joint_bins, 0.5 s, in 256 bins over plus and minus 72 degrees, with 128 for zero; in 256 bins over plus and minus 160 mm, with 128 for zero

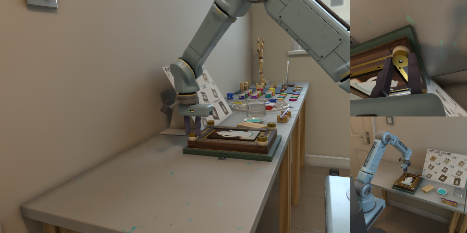R joints 9 35 -8 99 -7 53 64, 568 -130 67, 1 0 -100, 99 -15 1, 25. Torso joints 397. Base. Camera 203 691 304, 44 -87 -20, -90 -43 -7

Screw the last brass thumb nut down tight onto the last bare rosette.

110 131 99 131 150 131 213 1 128 128 128 128
